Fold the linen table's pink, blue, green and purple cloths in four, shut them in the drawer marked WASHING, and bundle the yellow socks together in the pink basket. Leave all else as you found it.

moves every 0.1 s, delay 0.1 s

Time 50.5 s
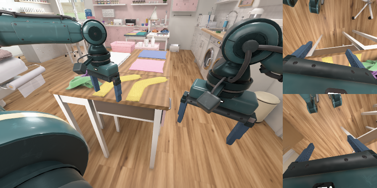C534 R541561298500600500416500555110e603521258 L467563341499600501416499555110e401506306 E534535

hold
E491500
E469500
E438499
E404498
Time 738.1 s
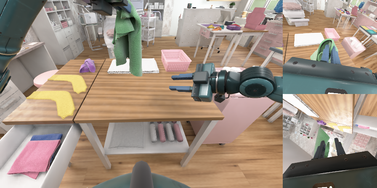C539 R526555338420534549473552419031e630541266 L489504361538538584591500459008e410530304 E500540

R493486507492494515500
R493486507493494515500
R493487507493494515500
R493487507492494515500
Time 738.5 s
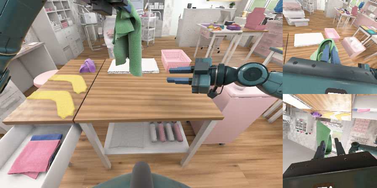C539 R524549341410521538471536412031e628547270 L489504361538538584591500459008e410530304 E500540

R494486507492495515500
R494486507493495515500
R494487507493494514500
R494488507493494514500e487524511
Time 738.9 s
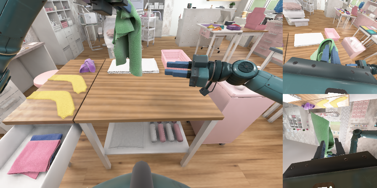C539 R521543344404504529472520406031e624555275 L489504361538538584591500459008e410530304 E500540

R495488507493495515500e484529510
R496489506493495515500e483529509
R497491505494496512500e485523508
R498494504496497508500e489516505
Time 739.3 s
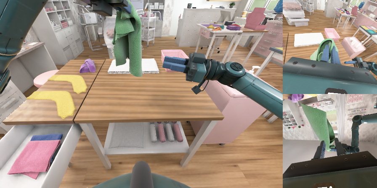C539 R519538347403487522478504403031e617566278 L489504361538538584591500459008e410531304 E500540

R499496502498498504500
hold
hold
hold
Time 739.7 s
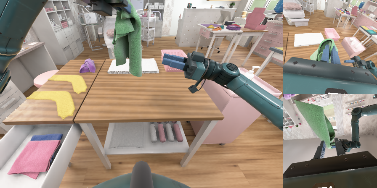C539 R519537348404483520480500402031e616568279 L489504361538538584591500459008e410531304 E500540

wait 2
R499509500500501500500e498507498
R498519501499502499500e495517495
R498529502499502499500e491525492
R498535503500503499500e488529490
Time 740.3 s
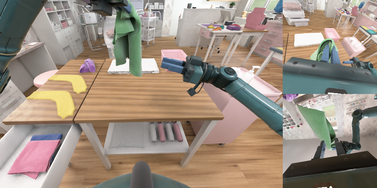C539 R518544348404484522478500403031e614574277 L489504361538538584591500459008e410530304 E500540

R498538504500504499500e488528489
R499539504500504499500
R499538504499503499500
R498537503499503498500
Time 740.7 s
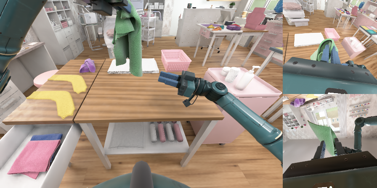C539 R518560350405485527472500404031e609584273 L489504361538538584591500459008e410530304 E500540

R498529503500503498500
R499520502
R500510501500501500500
hold
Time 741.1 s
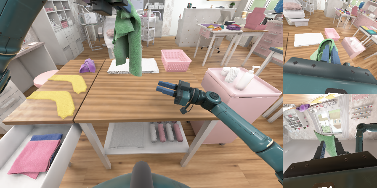C539 R517569351406486530470500405031e607589270 L489504361538538584591500459008e410530304 E500540

hold
hold
Re503495501
Re507491503
Re508489503
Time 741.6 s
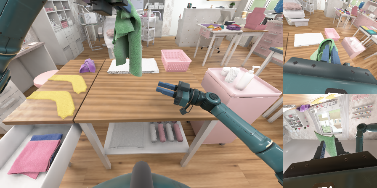C539 R517569351406486530469500405031e608587271 L489504361538538584591500459008e410531304 E500540

R501499500500501501500 L500497500
R504497501501502502500 L500492500
R506496501502503504500 L501487500
R508493502503505506500e491517489 L501482500
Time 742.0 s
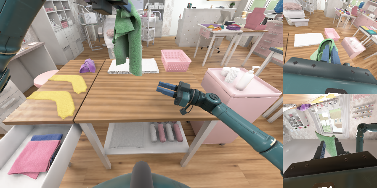C539 R518569352407484532467500405031e609587270 L489502361538538584591500459008e411529304 E500540

R509492502504506507500e486522487 L502479500
R509491502504506507500e483523487 L503479500
R509491502504506508500e483520488 L503478500
R508491503504507508500e484518489 L503478500
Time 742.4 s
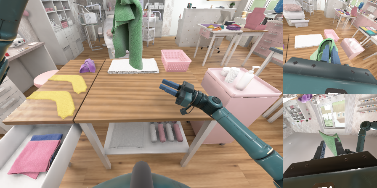C539 R522565352412473539460501409031e603596264 L490494361538538584591500459008e414523304 E500540

R507490504505507508500e485514491 L504479499
R505490504505507509500e485513493 L505480500
R504491504504508509500 L505481500
R503490504504508509500 L505483500
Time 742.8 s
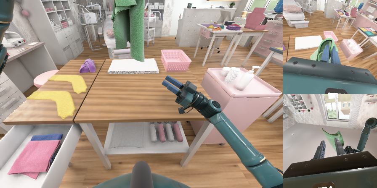C539 R525561354421459545450501413031e596602261 L492485361538538584591500459008e419516304 E500540

R502490504505507508500 L505484500
R500490505506508507500 L505486500
R499490505506509506500 L506487500
R498490505505509506500 L507487500
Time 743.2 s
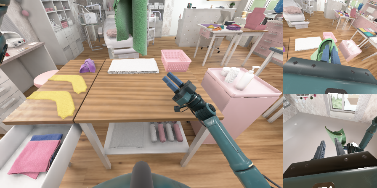C539 R526557356432447551440501420031e585608259 L494478361538538584591500459008e423511304 E500540

R497490505506509506500 L508488500
R496490505506509506500 L509489500
R495490505506510506500 L509490500
R494490506506510506500 L510491499
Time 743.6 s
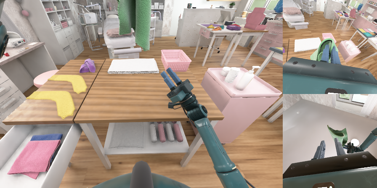C539 R525552358444437554429502429031e571612259 L498473361538538584591500459008e427507304 E500540

R493490507506509506500 L511492500
R492490507506509505500 L511493500
R492491506505508504500e470499503 L510494500
R493493504503506504500e480498503 L508496500
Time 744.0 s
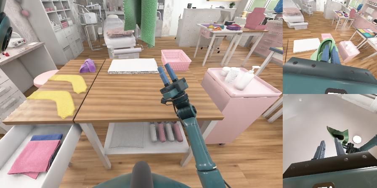C539 R522548361457429555420501440031e555612260 L502470361538538585591500459008e432504303 E500540

R496496502502504503500e488498502 L504498500
R498499501
L500500500
R500500500 L500500500500500500500
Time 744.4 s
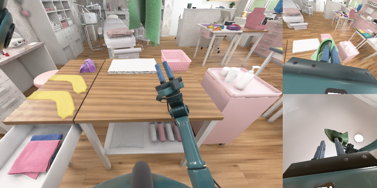C539 R521547362463426556417500444031e552612260 L504469361538538585591500459008e433504303 E500540

hold
L500500500
hold
hold
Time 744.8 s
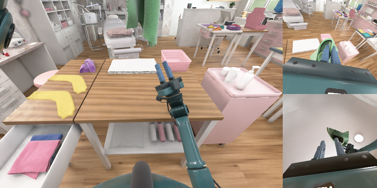C539 R521547362463426556417500444031e552612260 L504469361538538584591500459008e433504303 E500540

hold
hold
hold
hold
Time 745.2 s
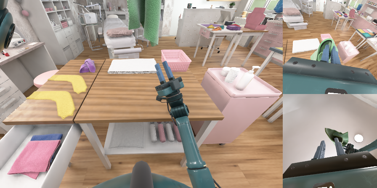C539 R521547362463426556417500444031e552612260 L504469361538538584591500459008e433504303 E500540

hold
hold
hold
hold
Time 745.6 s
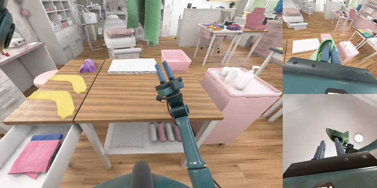C539 R521547362462426556417500444031e552612260 L504469361538538584591500459008e433504303 E500540

hold
hold
hold
hold
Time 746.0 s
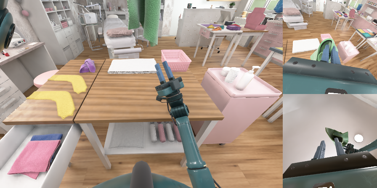C539 R521547362462426556417500444031e552612260 L504469361538538584591500459008e433504303 E500540

hold
hold
hold
hold
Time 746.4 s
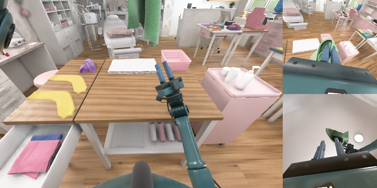C539 R521547362462426556417500444031e552612260 L504469361538538584591500459008e433504303 E500540

hold
hold
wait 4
R499498503
R498497507e494497507
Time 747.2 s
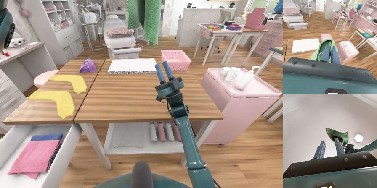C539 R521547362462426556417500444031e552611261 L504469361538538584591500459008e433504303 E500540

R496495510e489495510
R495494512e490495512
R494492513
R494492513
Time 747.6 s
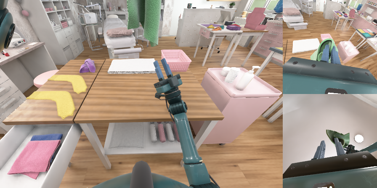C539 R519544366462426555417500444031e548609266 L504469361538538584591500459008e433504303 E500540

R494491512
R494491511
R494490511
R493490511
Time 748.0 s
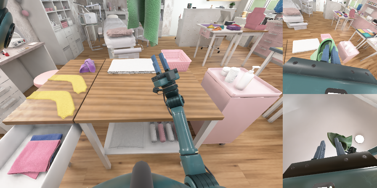C539 R516540371462426555417500444031e546606271 L504469361538538584591500459008e433504303 E500540

R493490510
R494489509
R494489509
R493489508
